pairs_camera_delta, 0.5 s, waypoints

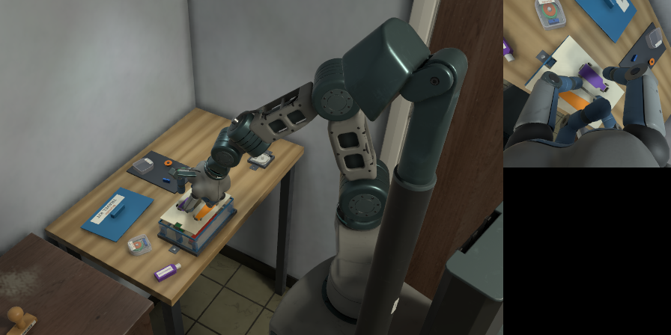R -146 90 1362, -37 52 77, 53 -56 63, 35, tips 0 -24 157, 49 0 157, 0 30 159, 24 0 99. Base. Camera 1827, 0 -76 -65

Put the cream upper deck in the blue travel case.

position x=-1 y=+22 z=+18 rotation rx=+1.2 ry=+1.3 rz=+0.0 grip=-15 thumb thumb_x=+0 thumb_y=+7 thumb_z=-3 index index_x=-1 index_y=+0 index_z=-1 middle middle_x=+0 middle_y=-11 middle_z=-4 ring ring_x=+0 ring_y=+0 ring_z=+0 | base forward=+0 left=+0 turn_left=+0.0
